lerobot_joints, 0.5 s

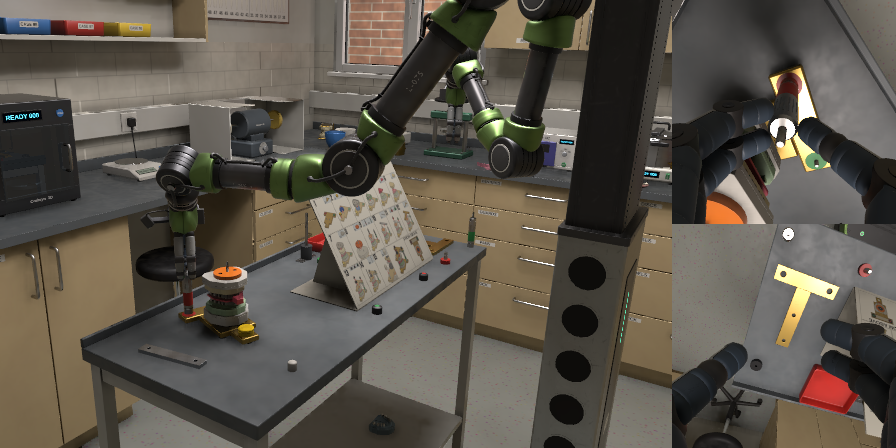R joints 32 4 134 -21 -102 -158, 387 -458 333, 0 0 -100, -42 91 0, 48, tips 0 -33 145, 12 32 147, -12 32 146. L joints 20 26 65 33 -76 112, 629 369 116, -5 5 -100, 71 -70 -7, 16, tips 0 18 145, 12 -15 146, -12 -15 146. Torso joints 837. Base. Camera -280 1204 590, 52 -81 -29, -84 -54 2
{"right_j1.pos": 32.1, "right_j2.pos": 4.3, "right_j3.pos": 133.6, "right_j4.pos": -21.2, "right_j5.pos": -101.8, "right_j6.pos": -157.8, "right_grip.pos": 38, "right_thumb_x.pos": 0.0, "right_thumb_y.pos": -33.3, "right_thumb_z.pos": 145.2, "right_index_x.pos": 11.5, "right_index_y.pos": 32.1, "right_index_z.pos": 146.6, "right_middle_x.pos": -11.5, "right_middle_y.pos": 32.3, "right_middle_z.pos": 146.5, "left_j1.pos": 20.1, "left_j2.pos": 26.0, "left_j3.pos": 64.6, "left_j4.pos": 33.1, "left_j5.pos": -75.8, "left_j6.pos": 111.6, "left_grip.pos": 13, "left_thumb_x.pos": 0.0, "left_thumb_y.pos": 17.8, "left_thumb_z.pos": 144.9, "left_index_x.pos": 11.5, "left_index_y.pos": -15.2, "left_index_z.pos": 145.7, "left_middle_x.pos": -11.5, "left_middle_y.pos": -15.4, "left_middle_z.pos": 146.0, "t1.pos": 837.4, "forward.pos": 0.0, "left.pos": 0.0, "turn_left.pos": 0.0}

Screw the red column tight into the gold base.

{"right_j1.pos": 32.1, "right_j2.pos": 4.3, "right_j3.pos": 133.6, "right_j4.pos": -21.2, "right_j5.pos": -101.8, "right_j6.pos": -157.8, "right_grip.pos": 39, "right_thumb_x.pos": 0.0, "right_thumb_y.pos": -33.6, "right_thumb_z.pos": 145.2, "right_index_x.pos": 11.5, "right_index_y.pos": 32.3, "right_index_z.pos": 146.7, "right_middle_x.pos": -11.5, "right_middle_y.pos": 32.0, "right_middle_z.pos": 146.7, "left_j1.pos": 19.9, "left_j2.pos": 25.5, "left_j3.pos": 65.4, "left_j4.pos": 32.4, "left_j5.pos": -74.8, "left_j6.pos": 113.6, "left_grip.pos": 14, "left_thumb_x.pos": 0.0, "left_thumb_y.pos": 18.1, "left_thumb_z.pos": 145.1, "left_index_x.pos": 11.5, "left_index_y.pos": -16.7, "left_index_z.pos": 145.7, "left_middle_x.pos": -11.5, "left_middle_y.pos": -16.9, "left_middle_z.pos": 146.0, "t1.pos": 837.4, "forward.pos": -0.2, "left.pos": -0.2, "turn_left.pos": 0.0}
